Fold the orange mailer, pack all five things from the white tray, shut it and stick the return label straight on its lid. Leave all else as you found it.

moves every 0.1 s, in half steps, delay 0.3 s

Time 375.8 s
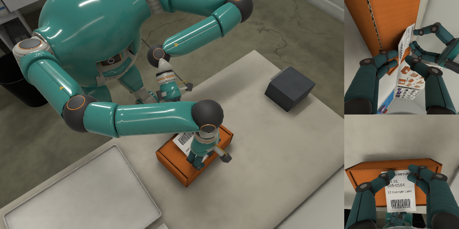C559 R513676317503600496428500431026t500477645i512522646m488519646e437627327 L496672340525556421540420455014t500516646i512484647m488484647e545627424

R480508519 L530490515502506502500
R479508521t500499500m500505501 L528490515502506502500
R479508521t500499500 L530488517502506502500
R479506521e478492485 L530488515502506502500
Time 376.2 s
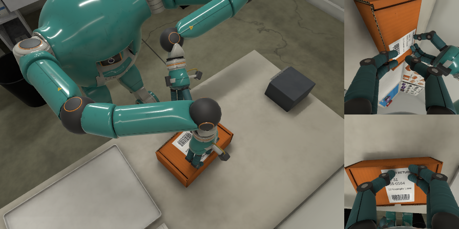C559 R511676319504600496428500431027t500477646i512522646m488521647e434627324 L501668348514565425541427445014t500516646i512485647m488485647e551621441

R479506521t500499500 L530490515502504502500
R481506521 L530490515502504500500
R481506521 L530488515502506500500
R479504521 L530488515502506502500
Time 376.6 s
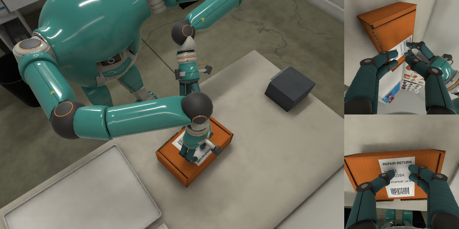C559 R508676323504600496428500431029t500477646i512522646m488523647e431626322 L507665351510566425540429442014t500516646i512485647m488485646e552620449

R479504521m500501501 L530490517502504502500
R481504521 L530490517504504502500
R481504521t500501500m500500501 L530490515504506502500
R481502521 L528490513502506502500
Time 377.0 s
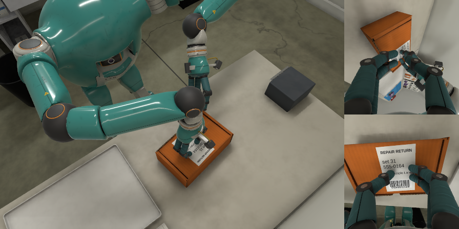C559 R503676327504600496428499431030t500476646i512522646m488524647e427625320 L513663354507567426538430440014t500516646i512485647m488485646e553619459

R488502512m500500501 L518494510
hold
R498502502m500500501
hold
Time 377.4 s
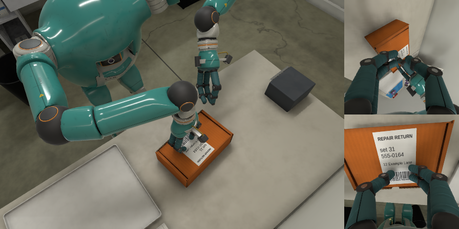C559 R499677331503600496428499431029t500477646i512522646m488523647e424625318 L520661358503569427537432437014t500516646i512485647m488485646e552618467

R498496500t500496500i500504500m500504500 Lt500504500i500497500m500496500
R498466490504500498500t500487500i500512500m500514500 Lt500512500i500488500m500488500
R495430476506500494500t500484500i500515500m500518499 Lt500520500i500480500m500480500
R483422456512500490500m500512499 Lt500519499i500480500m500480500
R470434439520500485500i500507500m500505499
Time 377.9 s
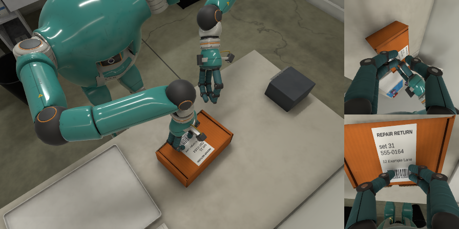C559 R499677332503600496428499431029t500477646i512523646m488523648e424624318 L521660358503569427537432437015t500516646i512484647m488485646e552618468

R466444427524500483500
R468444427524498481500
R468444429522498483500 L500500500t500501500i500499500m500499500
R468448433520500485500
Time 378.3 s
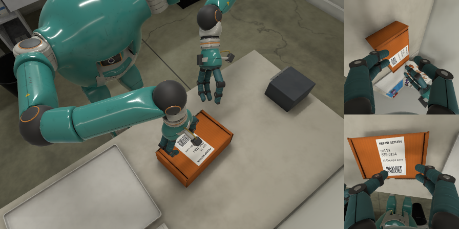C559 R495662324510599505428511431059t500462646i512536647m488538647e416620315 L521660358503569427537432437055t500537645i512464647m488464647e552618468

R481470458512500490500
R494490486504500496500
hold
hold
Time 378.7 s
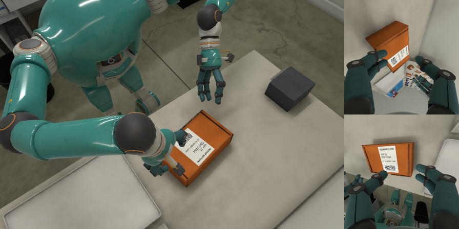C559 R489649309523595522432532434060t500461646i512538647m488538647e407620311 L520660358503569427537432437059t500539645i512462647m488462646e552618468

R513522532492500508500t500504500i500496500m500496500
R524544565482500514500t500512500i500488500m500488500
R530552579478500517500t500506499i500495499m500495499
R528550577478500515500t500502500i500498500m500498500
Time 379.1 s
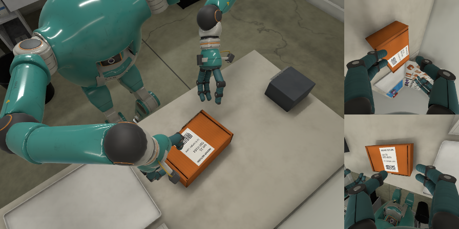C559 R488648307525594523432534435060t500461646i512538647m488538647e406620311 L520660358503569427537432437059t500539645i512462647m488462646e552618468

R528550575478500515500t500502500i500499500m500498500e547492521
R526550573480500517500t500512498i500491499m500491499
R522552561484500512500t500503500i500497500m500497500
R515556544490500508500t500504500i500497500m500497500
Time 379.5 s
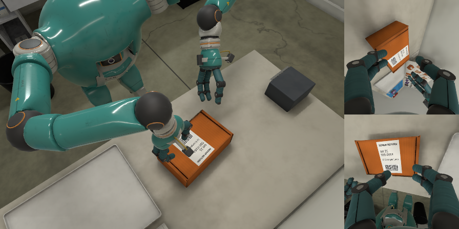C559 R493659322514599509429516431046t500468645i512531646m488531646e413621313 L520660358503569427537432437059t500539645i512462647m488462646e552618468

R507554522494500504500t500511497i500491498m500491498
R502546506t500499500i500499500m500499500
R500530500t500497501
R500516500
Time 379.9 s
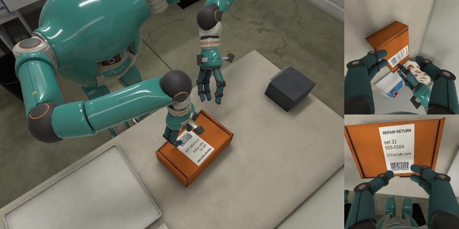C559 R498670334504600497428501430036t500474645i512527646m488527646e423621318 L520660358503569427537432437059t500539645i512462647m488462646e552618468

Rm500502501
R500504500
Rt500498500m500502501
hold
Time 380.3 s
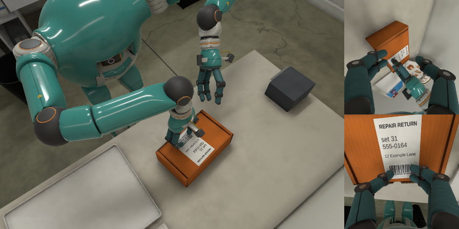C559 R498677335504600496428500430033t500474645i512525646m488525646e424625318 L520660358503569427537432437059t500539645i512462647m488462646e552618468

R500498498t500494500i500505500m500507501
R498464494502500500500t500484500i500513500m500517501
R494428484506500496500t500487500m500519500
R483420462512500490500t500492500m500509500
R470434441520500485500t500499500m500501499
R466442429524500483500m500497500
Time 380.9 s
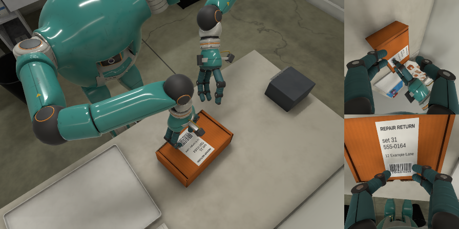C559 R498672334504600497428501430051t500465645i512532646m488534647e423623318 L521661358503569427537432437059t500539645i512462647m488462646e552618468

R466444427524500483500
R466444429524498483500
R468448435522498483500
R481468458512500490500
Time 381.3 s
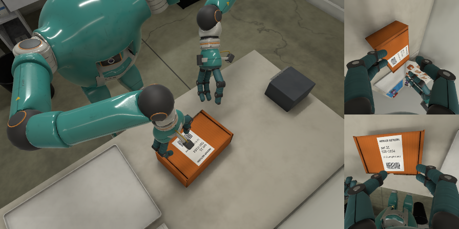C559 R492657322515598512430519432060t500461645i512538646m488539646e412620313 L520660358503569427537432437059t500539645i512462647m488462646e552618468

hold
R502500500500500500500
hold
hold
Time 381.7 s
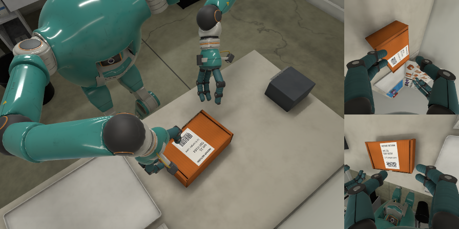C559 R487648311524594524433534434060t500461645i512538646m488538647e404620311 L520660358503569427537432437059t500539645i512462647m488462646e552618468

hold
hold
R500500502
hold
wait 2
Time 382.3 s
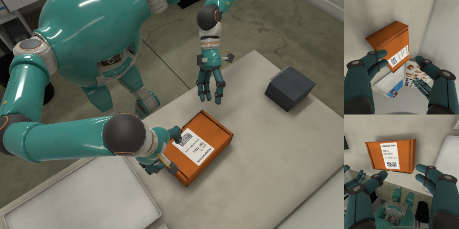C559 R487648311524594524433534434060t500461645i512538646m488538647e404621311 L520660358503569427537432437059t500539645i512462647m488462646e552618468

hold
hold
hold
hold
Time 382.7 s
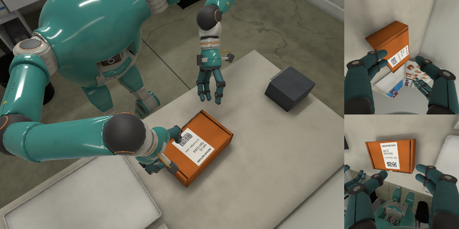C559 R487648311524594524433534434060t500461645i512538646m488538647e404621311 L520660358503569427537432437059t500539645i512462647m488462646e552618468

hold
hold
hold
hold
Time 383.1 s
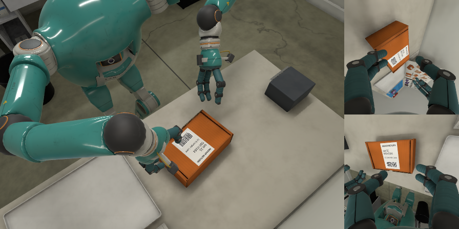C559 R487648311524594524433534434060t500461645i512538646m488538647e404621311 L520660358503569427537432437059t500539645i512462647m488462646e552618468

done
